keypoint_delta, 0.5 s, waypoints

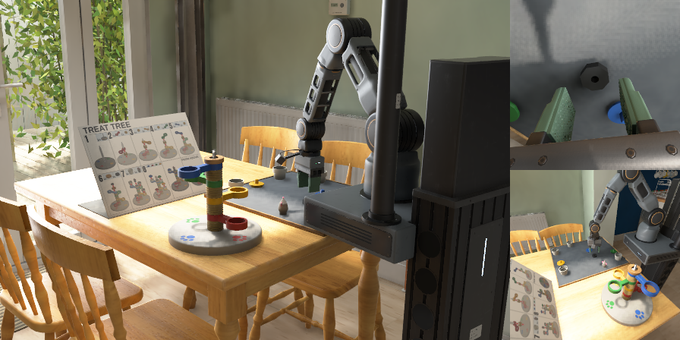R 174 522 1788, -1 100 0, -47 0 88, 52. Base. Camera 592, 0 25 97, 100 0 0

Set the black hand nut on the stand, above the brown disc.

R500546500501499500502499501 B500500500
